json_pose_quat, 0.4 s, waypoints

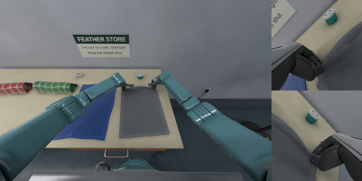R 661 -149 814, -1 1 -100, 100 8 -1, 0, tips 17 43 122, 22 60 125, 4 57 124. L 642 101 815, -1 0 -100, -100 -7 1, 3, tips 17 -42 122, 23 -61 125, 4 -59 125. Base. Head 0 49. Camera 141 0 1373, 66 0 -75, 0 -100 0
{"right": {"position": [0.661, -0.149, 0.814], "rotation": [0.007, -0.680, -0.733, 0.002], "gripper": 0.000, "thumb": [0.017, 0.043, 0.122], "index": [0.022, 0.060, 0.125], "middle": [0.004, 0.057, 0.124]}, "left": {"position": [0.642, 0.101, 0.815], "rotation": [0.005, 0.731, -0.683, -0.003], "gripper": 0.003, "thumb": [0.017, -0.042, 0.122], "index": [0.023, -0.061, 0.125], "middle": [0.004, -0.059, 0.125]}, "base": [0.000, 0.000, 0.000], "head": [0.002, 0.851]}

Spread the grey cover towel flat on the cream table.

{"right": {"position": [0.659, -0.151, 0.816], "rotation": [0.004, -0.680, -0.733, 0.005], "thumb": [0.019, 0.066, 0.110], "index": [0.020, 0.039, 0.116], "middle": [0.005, 0.050, 0.121]}, "left": {"position": [0.641, 0.101, 0.817], "rotation": [0.006, 0.735, -0.678, -0.004], "gripper": 0.000, "thumb": [0.018, -0.066, 0.111], "index": [0.020, -0.040, 0.116], "middle": [0.004, -0.050, 0.121]}}
